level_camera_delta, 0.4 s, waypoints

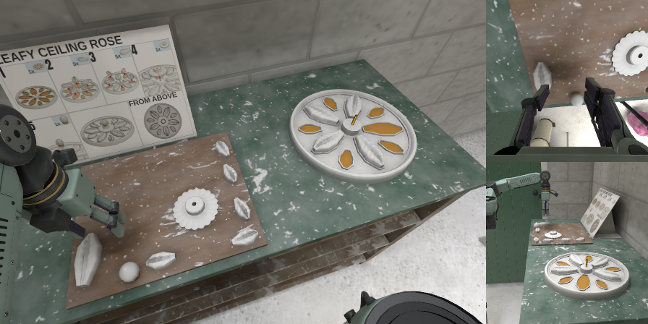R -283 435 175, 0 100 1, 98 0 19, 62. Base. Camera 553, -2 80 59, 100 2 0

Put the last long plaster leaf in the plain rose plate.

R438530477500500501500 B499500500
